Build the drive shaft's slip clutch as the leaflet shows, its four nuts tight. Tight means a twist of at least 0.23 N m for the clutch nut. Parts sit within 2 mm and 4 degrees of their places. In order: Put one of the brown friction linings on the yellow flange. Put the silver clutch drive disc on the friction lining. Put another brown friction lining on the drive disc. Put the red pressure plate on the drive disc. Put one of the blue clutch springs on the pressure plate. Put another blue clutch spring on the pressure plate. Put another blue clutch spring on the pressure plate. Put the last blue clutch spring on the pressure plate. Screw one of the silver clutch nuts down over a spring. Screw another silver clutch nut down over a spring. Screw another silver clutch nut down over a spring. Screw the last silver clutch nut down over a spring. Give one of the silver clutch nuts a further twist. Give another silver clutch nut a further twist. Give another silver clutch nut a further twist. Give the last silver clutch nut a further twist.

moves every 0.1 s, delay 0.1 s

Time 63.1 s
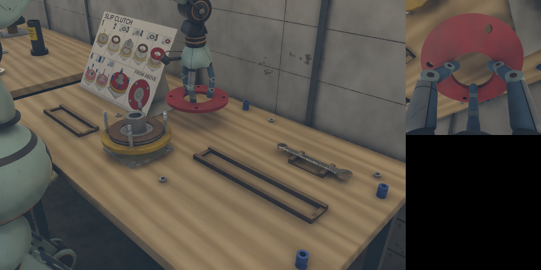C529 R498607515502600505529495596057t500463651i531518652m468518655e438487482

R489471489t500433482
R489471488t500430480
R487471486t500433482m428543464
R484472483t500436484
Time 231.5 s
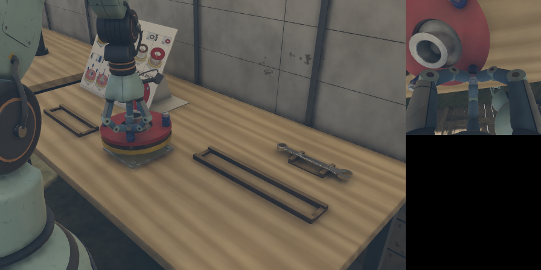C529 R457608457500600500506500400015t500484632i514507632m487507632e448475407

R500500500
Rt500499500
Rt500499500i501501500
R500500500500496500500t500499501m499501501
R500499500500475500500i501501501m499501501
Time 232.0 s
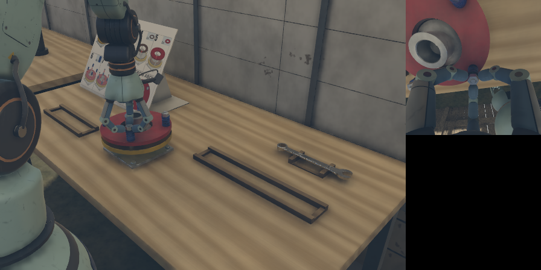C529 R457608457500600500506500400021t500481632i516509632m484509632e448475407

R500499500500453500500
R500499500500443500500
R500500500500442500500
R500500500500441500500m499500500
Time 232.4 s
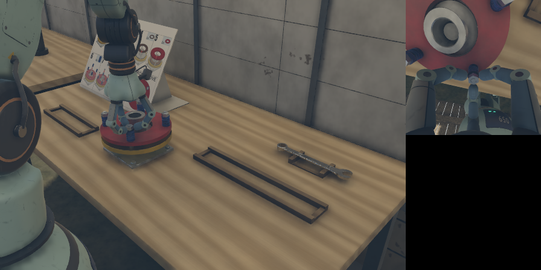C529 R457608457500600500560500420023t500480633i517510633m483510632e447475407

R500500500500441500500
R500500500500441500500
R500500500500441500500
R500500500500442500500
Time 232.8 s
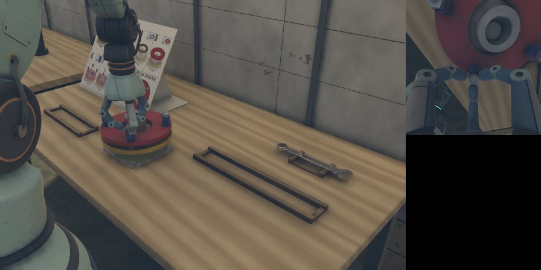C529 R457608457500600500600500497024t500480633i517510633m483510632e447475407

R500500500500441500500
R500500500500442500500
R500500500499441500500
R500500500499442500500
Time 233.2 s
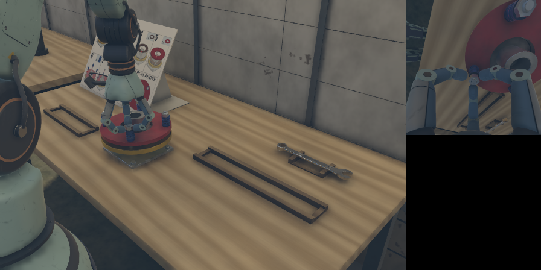C529 R457608457500600500566500576024t500480633i517510633m482510632e447475407

R500500500500441501500
R500500500500442501500
R500500500500442500500
R500500500500442500500
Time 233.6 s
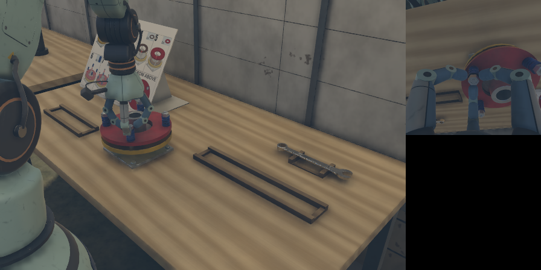C529 R457608457500600500483500599024t500480633i517510633m482510632e447475407

R500500500500441500500
R500500500500442500500
R500500500500442500500
R500500500500441500500
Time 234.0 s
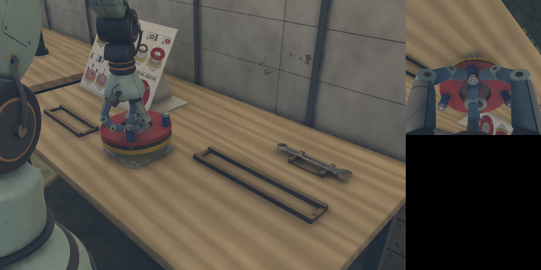C529 R457608457500600500413500549024t500480633i517510633m482510632e447475407

R500500500500441500500
R500500500500442500500
R500500500500445500500t500505500i495498500m504498500
R500500500500466500500
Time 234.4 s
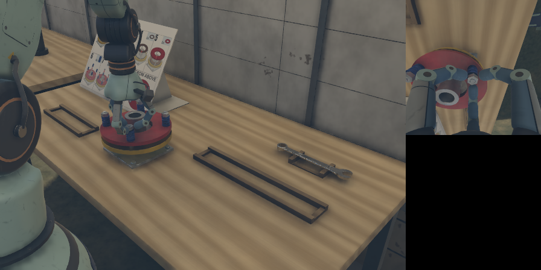C529 R457608457500600499407500464024t500480633i517510633m482510632e447475407

R500500500500488500500t500505500i495497500m504498500
Rt500499500i495497500m504498500
Ri500499499m504498500
Rt500501499i498498498m502499499
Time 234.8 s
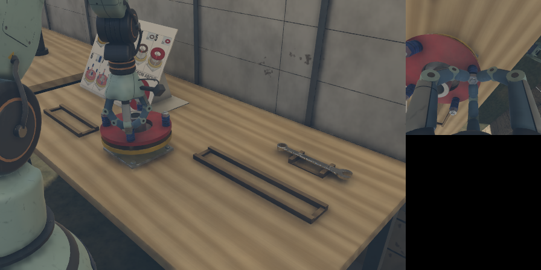C529 R457608457500600499422500437015t500484633i512507633m486508633e447475407

Rt500505497i494496495m505497496
Rt500507496i491495494m507496494
hold
R500500500t500505497
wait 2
R500500500500524500500
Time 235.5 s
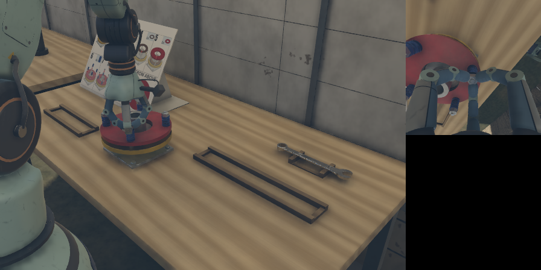C529 R457608457500600499422500438012t500485632i511507632m488507632e447475407

R500500500500549500500
R500500500500558500500t500505497
R500500500500559500500t500506497i491495494m508496495
R500500500500558500500t500507496i490495493m509495494
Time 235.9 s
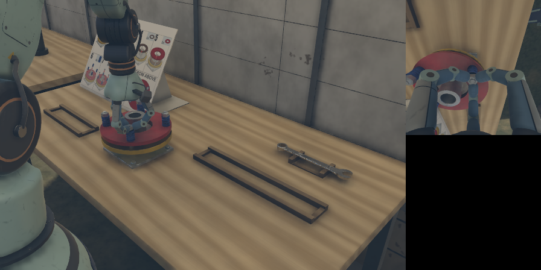C529 R457608457500600499400500491012t500485632i511506632m488507632e447475407

R501500499500559500500i489495493
R500500499500559500500
R500500499500559500500i489494492
R500500499500558500500
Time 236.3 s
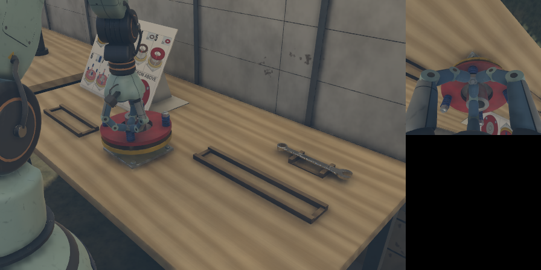C529 R457608457500600500430500572012t500485632i511507632m488507632e447475407

R500500499500559500500
R500500499500559500500
R500500499500558500500
R500500499500559500500
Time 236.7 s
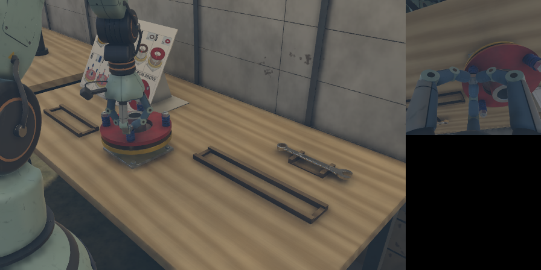C529 R457608457500600500511500599012t500486632i511507632m488508632e447475407

R500500498500558500500
R500500498500559500500
R500500498500559500500
R499500498500558500500
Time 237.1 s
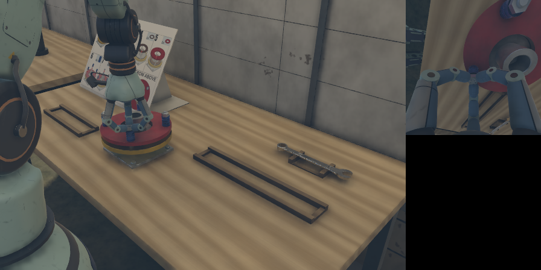C529 R457608457500600500584500554012t500486632i511507632m488508632e447475407

R499500499500558500500
R499500499500559500500
R499500499500559500500
R499500499500558500500
